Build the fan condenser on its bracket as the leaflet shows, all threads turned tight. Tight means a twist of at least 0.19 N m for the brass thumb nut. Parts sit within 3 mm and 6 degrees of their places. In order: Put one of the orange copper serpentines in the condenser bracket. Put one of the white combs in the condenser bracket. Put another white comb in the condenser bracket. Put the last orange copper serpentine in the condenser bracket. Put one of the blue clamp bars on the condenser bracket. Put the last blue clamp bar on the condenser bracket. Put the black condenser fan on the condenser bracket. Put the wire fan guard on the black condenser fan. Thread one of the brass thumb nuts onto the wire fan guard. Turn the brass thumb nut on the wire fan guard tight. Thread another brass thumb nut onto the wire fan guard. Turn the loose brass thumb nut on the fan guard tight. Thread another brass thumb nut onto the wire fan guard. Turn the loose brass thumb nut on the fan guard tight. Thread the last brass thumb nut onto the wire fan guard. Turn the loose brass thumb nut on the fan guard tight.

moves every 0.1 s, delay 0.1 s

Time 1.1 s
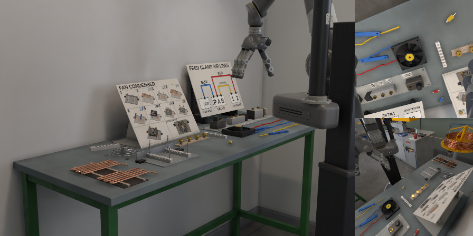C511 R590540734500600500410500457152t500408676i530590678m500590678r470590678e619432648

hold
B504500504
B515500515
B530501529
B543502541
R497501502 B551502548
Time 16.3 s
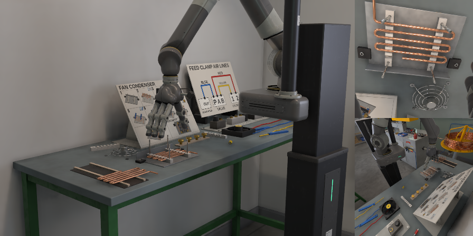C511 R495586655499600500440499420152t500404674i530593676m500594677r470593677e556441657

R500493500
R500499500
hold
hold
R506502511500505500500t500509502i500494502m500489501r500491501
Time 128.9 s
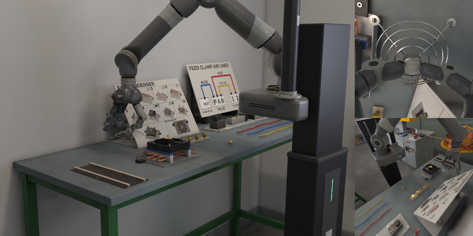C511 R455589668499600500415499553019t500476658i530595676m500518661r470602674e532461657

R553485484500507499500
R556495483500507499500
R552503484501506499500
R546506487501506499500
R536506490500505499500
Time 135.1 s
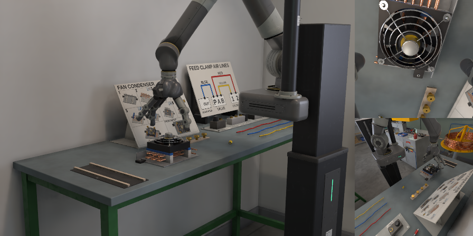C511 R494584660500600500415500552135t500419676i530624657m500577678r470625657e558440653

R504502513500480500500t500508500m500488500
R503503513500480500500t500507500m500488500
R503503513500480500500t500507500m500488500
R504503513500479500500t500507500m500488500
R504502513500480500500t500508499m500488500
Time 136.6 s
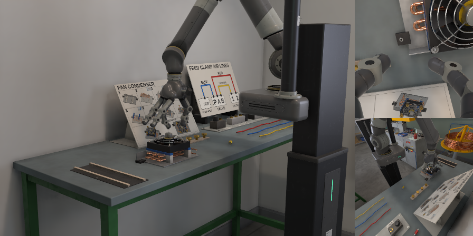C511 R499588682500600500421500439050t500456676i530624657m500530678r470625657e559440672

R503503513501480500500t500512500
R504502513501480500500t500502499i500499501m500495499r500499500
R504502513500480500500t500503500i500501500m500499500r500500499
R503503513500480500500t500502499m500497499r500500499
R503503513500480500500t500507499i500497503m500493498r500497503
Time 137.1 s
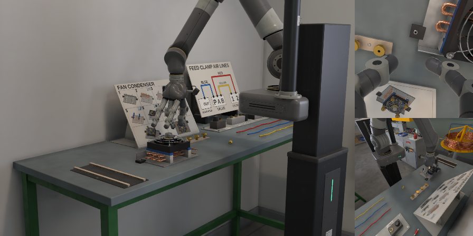C511 R501589689500600500451500413037t500466676i530625657m500526678r470623658e560441678

R503502513500480500500t500501500i500499500m500501500r500501500
R503502513500480500500t500503499i500499500m500497499r500499501
R503502513500480500500t500500501i500503497m500505502r500502499e501502508
R503502513500480500500m500504501
R503502513500480500500i500505496
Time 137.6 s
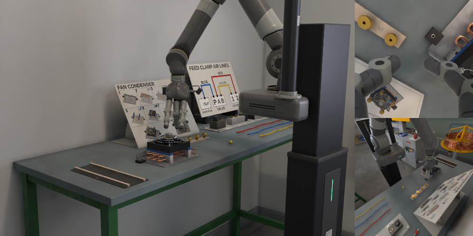C511 R503591696500600500489500401032t500470675i530620661m500525677r470623658e561442684

R504503513500480500500i500505496
R504504513500480500500
R503506513500480500500
R503508512500480500500
R503513511500482500500
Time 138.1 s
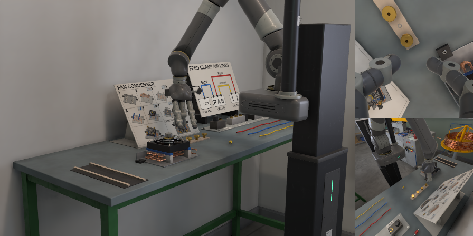C511 R505593703500600500525500403035t500469676i530624658m500528678r470624657e562444691

R502517510500485500500
R501519507500491500500
R501519502501496501500
R501512500501499501500
hold
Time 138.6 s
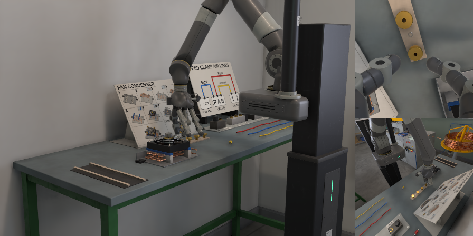C511 R506602707500600500548500412035t500469676i530623658m500528678r470624657e558449698

hold
hold
hold
R500507500
R501514500
R501515500
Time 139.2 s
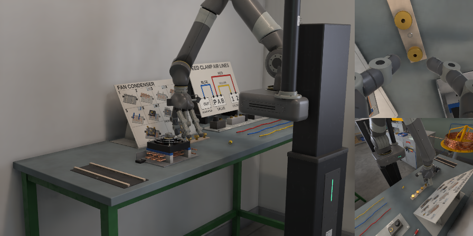C511 R506603707500600500547500412035t500469676i530623658m500528678r470624657e556450698

R501511500
R501505499
R500501499
R500500500
hold
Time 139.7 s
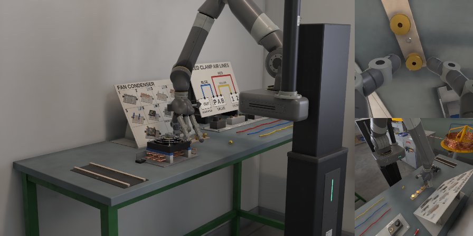C511 R506609707500600500547500412035t500469676i530623658m500528678r470624657e553453699

Rt500505500m500496500
Rt500512500m500488500
Rt500512500
Rt500503499i500501499m500497499r500499501
Rt500503498i500498502m500495497r500494505
Ri500494505m500494497r500493506
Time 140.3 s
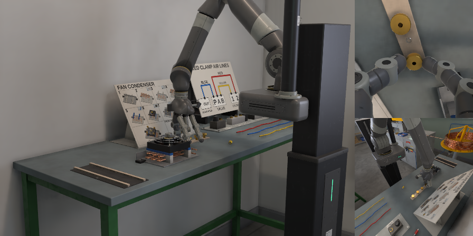C511 R506609707500600500547500412021t500477677i530623658m500522679r470624657e553453699

Rt500506499i500493506m500492498r500492506
Ri500493505r500492506
Ri500496503r500492506
Rr500492505
Ri500495503r500492505
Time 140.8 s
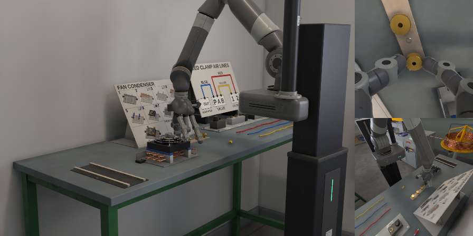C511 R506609707500600500547500412020t500478676i530614666m500521678r470613666e553453699

Ri500496503r500493504
Ri500496502r500495503
Ri500497502r500496502
R500499500
R500495500i500496502
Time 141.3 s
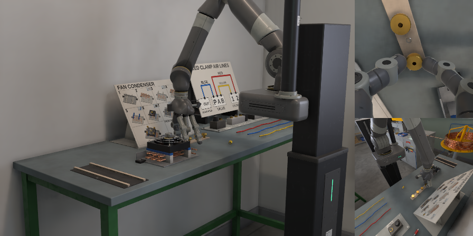C511 R506609707500600500547500412020t500478676i530609669m500521678r470605671e553453699

R500489500
R500483499
R498478496500499499500i500498501
R494473485500496499500
R488469472500493500500
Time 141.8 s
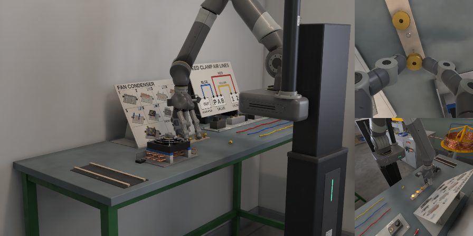C511 R506602706500600500548500412020t500478676i530604672m500521678r470602672e558449697

R484470461500490500500
R481475455500489500500
R480485455499489500500e494496480
R482493458499490500500e489501484
R487499468500492500500
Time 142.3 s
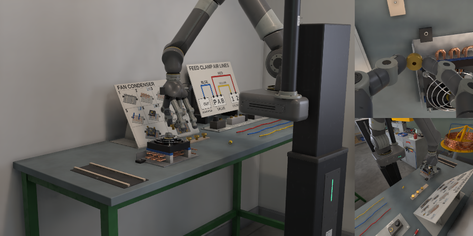C511 R497588685500600500563500422020t500478676i530603672m500521678r470602672e560443686

R491501479500494500500
R496501489
hold
hold
hold
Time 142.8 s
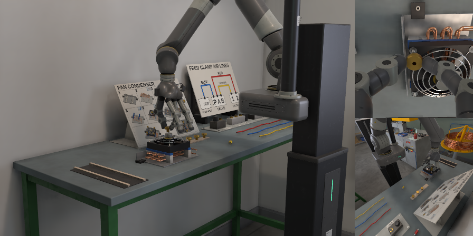C511 R492588674500600501570500428020t500478676i530603672m500521678r470602672e557444683

hold
R499504501
R499508501
R499508501
R499506500
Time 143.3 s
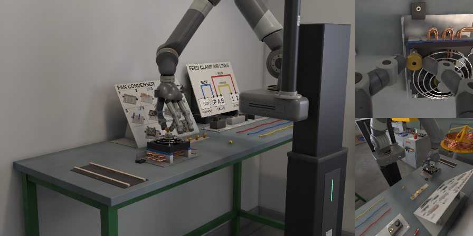C511 R492590675500600500570500428020t500478676i530603672m500521678r470602672e555445683

R500505500
R500505500
hold
R500500500500504500500
R500501500500522500500
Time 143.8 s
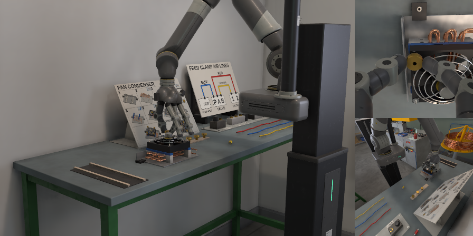C511 R492592675500600500570500428020t500478676i530603672m500521678r470602672e553446684

R500501500500541500500
R500500500500550500500
R500500500500552500500
R500500500500551500500
R500500499500551500500
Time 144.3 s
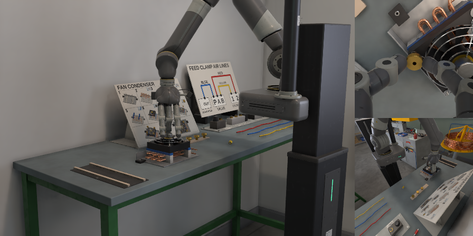C511 R492592675500600500513500401020t500478676i530603672m500521678r470602672e553445678

R500500499500551500500
R500500500500551500500e498499481
R500500500500551500500
R500499500500551500500
R500499500500551500500
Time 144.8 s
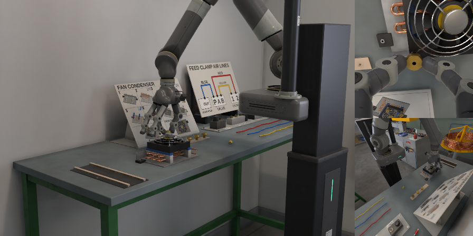C511 R492592675500600500417500444020t500478676i530603672m500521678r470603672e552444668

R500499500500551500500
R500499500500551500500
R500499500500550500500
R500499500501551500500
R500499500501551500500e497502478
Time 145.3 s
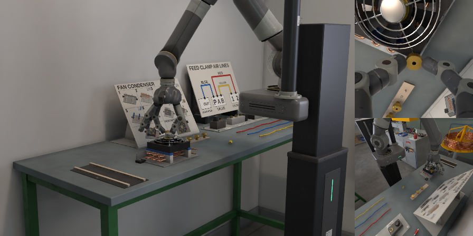C511 R492592675500600499408500539020t500478676i530603672m500521678r470603672e550445660

R500499500500551500500
R500500500500551500500
R500500500500551500500
R500499500500550500500
R500499500501550500500
